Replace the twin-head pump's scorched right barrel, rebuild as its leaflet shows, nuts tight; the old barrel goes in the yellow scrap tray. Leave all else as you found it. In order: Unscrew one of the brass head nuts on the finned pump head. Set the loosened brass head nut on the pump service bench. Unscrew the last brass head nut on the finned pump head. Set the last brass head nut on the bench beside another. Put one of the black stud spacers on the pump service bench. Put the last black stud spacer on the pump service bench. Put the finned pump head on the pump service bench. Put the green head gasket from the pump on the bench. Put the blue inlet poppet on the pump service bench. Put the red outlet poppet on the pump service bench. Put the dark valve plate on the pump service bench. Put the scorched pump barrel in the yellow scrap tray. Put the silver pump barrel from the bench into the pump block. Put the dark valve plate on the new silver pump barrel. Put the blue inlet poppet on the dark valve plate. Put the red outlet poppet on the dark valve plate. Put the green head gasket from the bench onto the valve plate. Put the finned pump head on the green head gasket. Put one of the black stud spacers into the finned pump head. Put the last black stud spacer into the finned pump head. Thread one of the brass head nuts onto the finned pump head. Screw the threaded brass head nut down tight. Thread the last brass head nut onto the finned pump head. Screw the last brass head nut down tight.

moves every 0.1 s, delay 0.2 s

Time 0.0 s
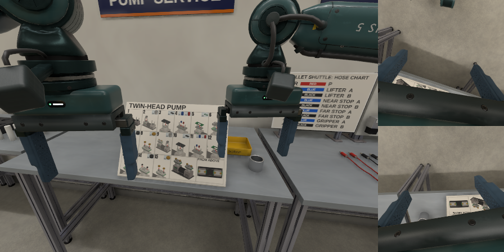C523 R536545316501600500400501496110e601503281 L469542297500600501400500496110e402501266 E498522

hold
R500498500 L500499500
R500495500e500495500 L500495500e500495500
R500489500e500489500 L500489500e500488500
R500484500e500482500 L500483500e500482500
R500479500e500479500 L500479500e500479500
R500474500e499477500 L500474500e501477500
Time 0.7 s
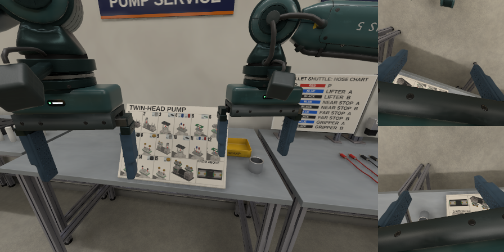C523 R536545316501600500400501496110e601504281 L469541297500600501400500496110e402502266 E498522

R500473500e499477500 L500473500e501477500
R500475500e499478500 L500475500e501478500
R500479500e500479500 L500479500e500479500
R500480500e500479500 L500480500e500479500
R500480500e500479500 L500479500e500479500
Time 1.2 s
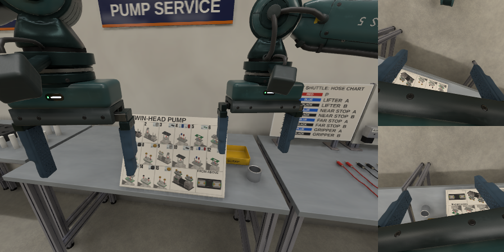C523 R536543316501600500400501496110e601504281 L469540297500600501400500496110e402502266 E498522

R500479500e500479500 L500479500e500479500
R500479500e500479500 L500479500e500479500
R500480500e500479500 L500480500e500479500
R500479500e500479500 L500479500e500479500
R500478500e500479500 L500479500e500479500
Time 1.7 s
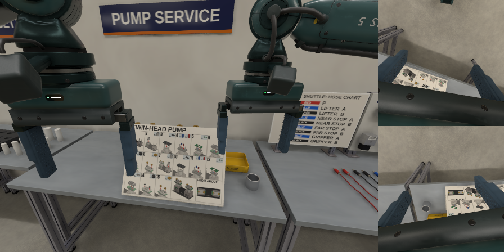C523 R536544316501600500400501496110e601504281 L469540297500600501400500496110e402501266 E498522

R500480500e500479500 L500480500e500479500
R500481500e500479500 L500480500e500479500
R500479500e500479500 L500478500e500479500
R500479500e500479500 L500479500e500480500
R500479500e500480500 L500480500e500480500
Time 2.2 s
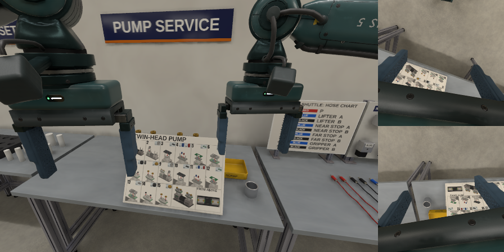C523 R536544316501600500400501496110e601504281 L469540297500600501400500496110e402501266 E498522

R500480500e500480500 L500480500e500480500
R500480500e500480500 L500480500e500480500
R500481500e501480500 L500481500e500480500
R500485500e501481501 L500485500e499481501
R500491500e502486501 L500491500e498486501
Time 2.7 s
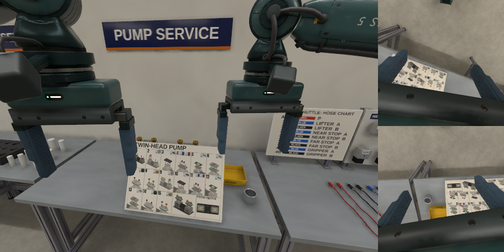C523 R536544316501600500400501496110e601504281 L469540297500600501400500496110e402501266 E498522

R500496500 L500496500
hold
hold
L500499500 B502500499
B510502496
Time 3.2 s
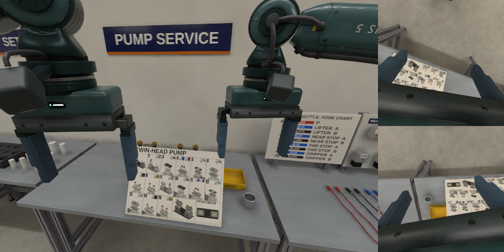C523 R536546316501600499400501496110e601503281 L469542297500600500400500496110e402501266 E498522

B521504492
B532506487
B542507483
B551508480
B557509477
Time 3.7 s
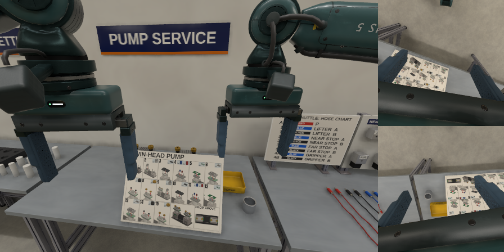C522 R536545316501600500400501496110e601503280 L469542297500600501400500496110e402501264 E498522

B563510474
B566511473
B568511473
B569511473
B567510473
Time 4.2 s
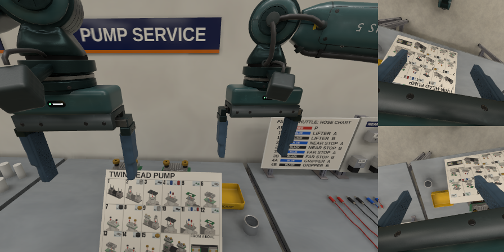C523 R536545316501600500400501496110e601503279 L469542297500600501400500496110e402501262 E498522

B563510474
B557509477
B549508480
B540506484
B531505487
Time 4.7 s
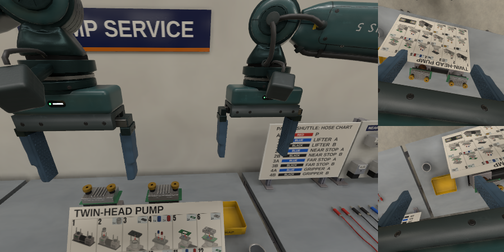C523 R536545316501600499400501496110e601503279 L469542297500600500400500496110e402501263 E498522

B521504492
B510502496
hold
hold
hold
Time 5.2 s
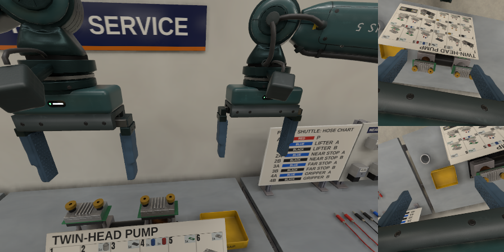C523 R536545316501600499400501496110e601503281 L469542297500600500400500496110e402501266 E498522

hold
hold
hold
hold
E505503
E526516
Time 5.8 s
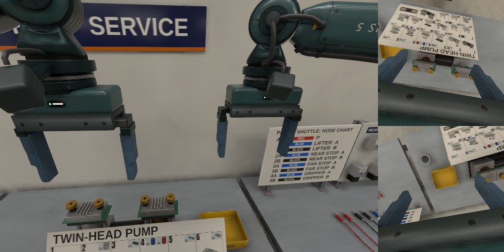C523 R536545316501600500400501496110e601503281 L469542297500600501400500496110e402501267 E498522

E558534
E588551
E602560
E595556
E568540
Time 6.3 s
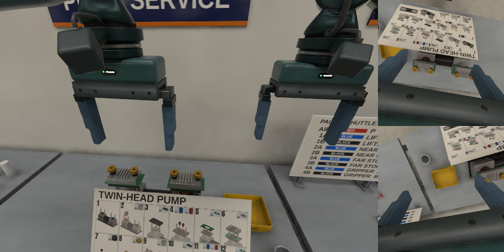C531 R557542307501600499402501520110e612500257 L487538304500600500402500520110e415497291 E512530

hold
hold
hold
hold
hold
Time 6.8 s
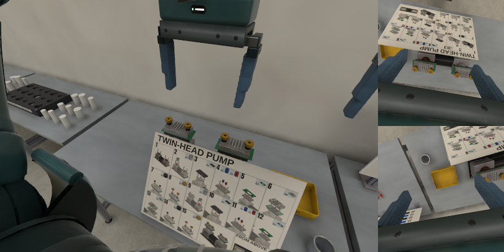C540 R578537289500600499412501548110e617495226 L511534307501600500412500548110e438493315 E528540

hold
L503504503500507500500
L507508507500517501500
L514514514500531501500
L519520520500543500500e518517517
L522524523499550500500e519520518
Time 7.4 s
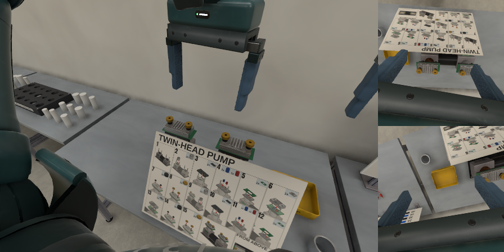C541 R578537289500600499412501548110e617495226 L513536309500600500421500562110e440494317 E529540

L522525524499553500500e521521517
L523525523500553499500e521522516
L523524523500554499500e521522514
L523524523500554499500e521522512
L523525524500554499500e521522511
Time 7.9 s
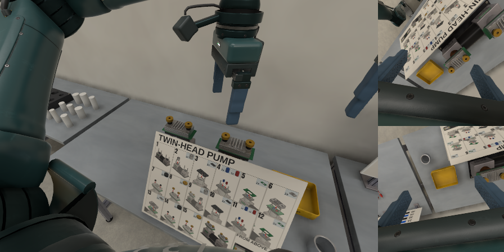C541 R578537289500600499412501548110e617495226 L525548321500600500501500600110e450505326 E529540

L523525524501554499500e522521509
L523524524501553499500e522520507
L523524524500554500500e522520505
L523524523500553500500e523519504
L523524523500553499500e522517502
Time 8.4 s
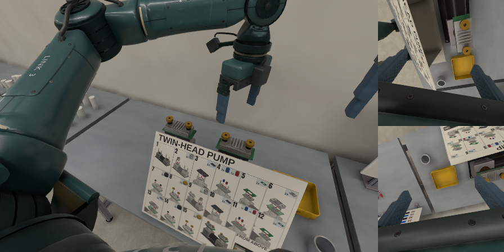C541 R578537289500600499412501548110e617495226 L537561334500600499583500556110e462516331 E529540

L523524524501554499500
L522524524501554499500
L523524523500553500500
L521522522500548500500e525512495
L518519518501541499500
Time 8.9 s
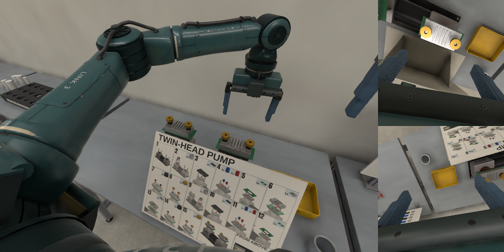C541 R578537289500600499412501548110e616495226 L548573346500600499593500463110e474526332 E529540

L512516512501527499500
L506514507500515499500
L502508503500506500500
L501503501
hold
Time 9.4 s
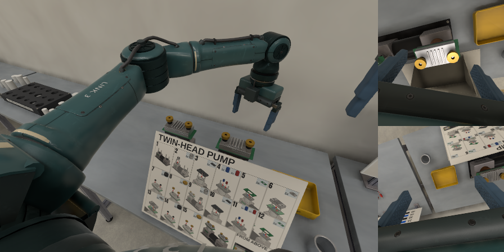C541 R578537289500600499412501548110e616495226 L555583353500600499561499421110e484532330 E529540

hold
L491505500500503499460
L480511500500507499460
L467519499500511500460
L460524498500514500460
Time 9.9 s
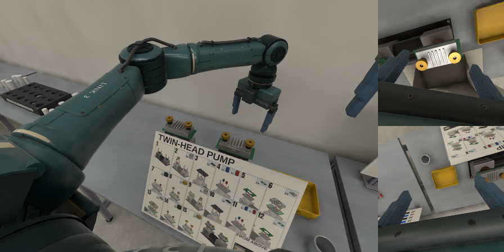C541 R578537289500600499412501548110e616495226 L553584353500600500558500419100e483533331 E529540

L466529498500512500460
L480530500500507500466e479510503
L492526500
L498519500
L500510499
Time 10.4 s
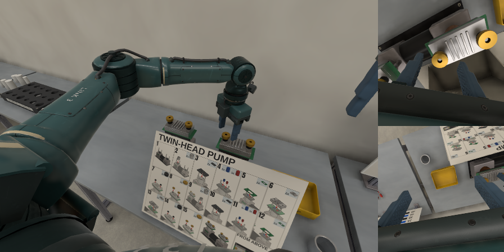C541 R578537289500600499412501548110e617495226 L538597352500600500543500410055e466538335 E529540

hold
L500500500
hold
L500500500500500500460
L500500500500500500460
L500500500500500500463
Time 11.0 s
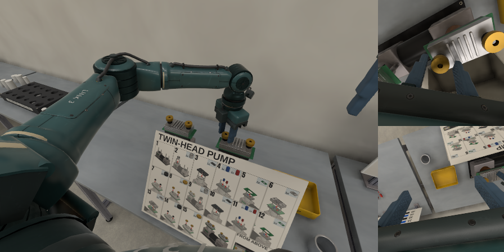C541 R578536289500600499412501548110e616495226 L538601352500600500543500410044e466540335 E529540

hold
L500500499499497500500
L500500499499478500500
L501500499500457500500
L501500499500445500500e502499500
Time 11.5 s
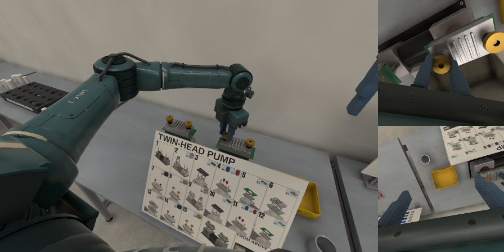C541 R578536289500600499412501548110e616495226 L538601353500600500548500412029e466540335 E529540

L500500500500443500500
L500500500500443500500
L500500500500443500500e501498500
L500500500500443500500
L500500500501443500500
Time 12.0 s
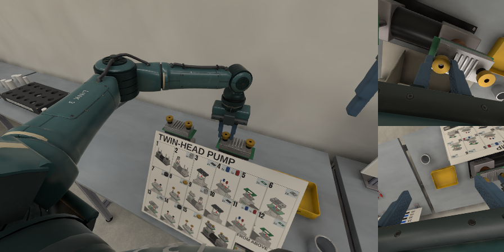C541 R578537289500600499412501548110e616495226 L538601353500600500598500479029e466540335 E529540

L500500500501444500500e500498500
L500500500500443500500
L500500500500443500500e501497500
L500500500500443500500
L500500500500443500500
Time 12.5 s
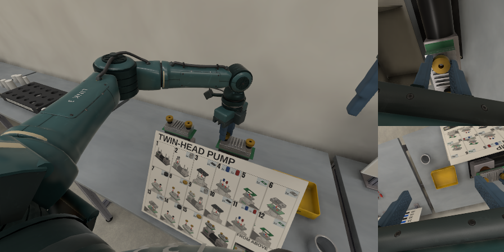C541 R578536289500600499412501548110e616495226 L538601353500600500569500573029e466539335 E529540

L499500500501444500500e500497500
L499500499501444500500
L499500499500443500500
L500500499500443500500e502498500
L500500499500443501500
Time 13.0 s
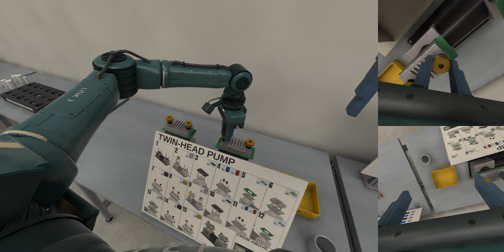C541 R578537289500600499412501548110e616495226 L538601353501600500474500597029e466538335 E529540

L500500499500443501500
L499500499500444500500e501495500
L499500499500443500500
L500500499500444501500
L500500499500443500500
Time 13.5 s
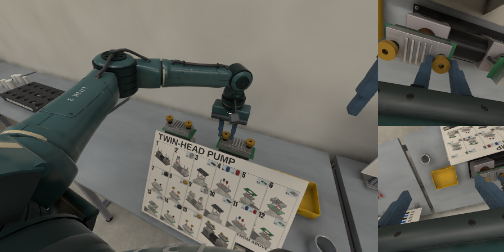C541 R578536289500600499412501548110e616495226 L538601353500600500404500527029e466537335 E529540

L500499499500444500500e502497500
L500499499500443500500
L500499499500444500500
L500499499500443500500e502497500
L500499499500447500500
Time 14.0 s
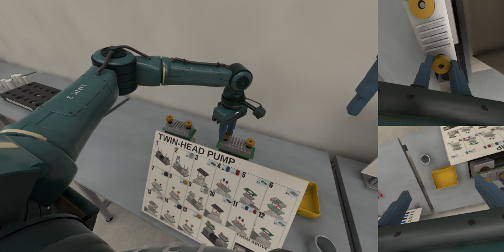C541 R578536289500600499412501548110e616495226 L538600353500600500426500433029e466536335 E529540

L500499499500466500500
L500500499500486501500
hold
hold
L500500499500523500510
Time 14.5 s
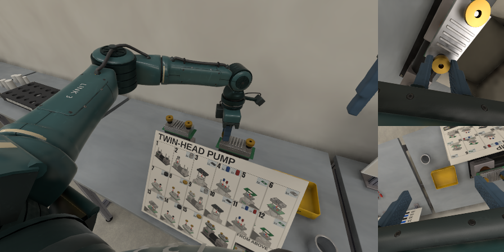C541 R578536289500600499412501548110e616495226 L538600352500600500488500401029e466535335 E529540

L500500499500546500509e500500500
L500500500500556500500
L500499501500557500500
L500500501500556500500e499501500
L500500501500557500500
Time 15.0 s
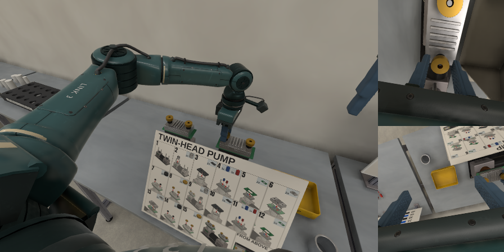C541 R578536289500600499412501548110e616495226 L538600352500600500441500419038e466535335 E529540

L500500500499557500500
L500500500499556500500e499501500
L500500500500556500500
L500500500500557500500
L500500500500557500500
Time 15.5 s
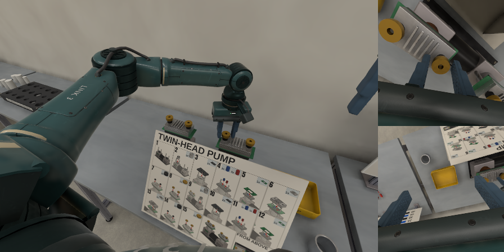C541 R578536289500600499412501548110e616495226 L538600352500600500400500508038e466536335 E529540

L500500500500556500500e499500500
L500500500500556500500
L500500500500557500500
L500501500500556500500
L500500500500557500500e501499500
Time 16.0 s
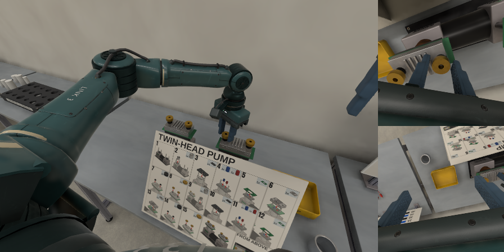C541 R578536289500600499412501548110e616495226 L538600352500600500455500589038e466538335 E529540

L500500500500557500500
L500499500500557500500
L500500500500557500500
L500500500500556500500e500501500
L500501500500557500500
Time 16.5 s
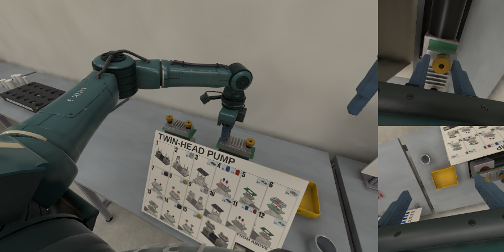C541 R578536289500600499412501548110e616495226 L538600352501600500553500585038e466539335 E529540

L500500500500557500500
L500500500500557501500e502501500
L500499500500557500500
Re500499500 L500500500500557500500e500498500
L500501500500556500500
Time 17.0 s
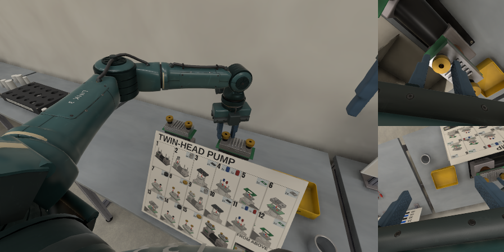C541 R578537289500600499412501548110e616495226 L538601352500600500600500499038e466540335 E529540

L501500500500557500500
L500500500499553500500
L500500500499534500500
L500500500500513500500
hold
